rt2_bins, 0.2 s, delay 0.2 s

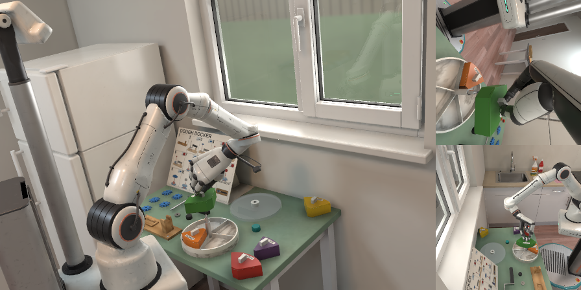R 435 366 208, -17 61 -77, -97 -22 5, 0, tips 21 50 176, 23 78 178, 9 63 89, -14 60 80, -31 59 72. Base. Camera -69 -1045 957, 37 86 -36, 88 -44 -15

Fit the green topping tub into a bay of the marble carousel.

0 118 137 99 129 129 145 255 128 128 128 128 128 128 128 128 128 128 128 128 128 128 128 128 128 128
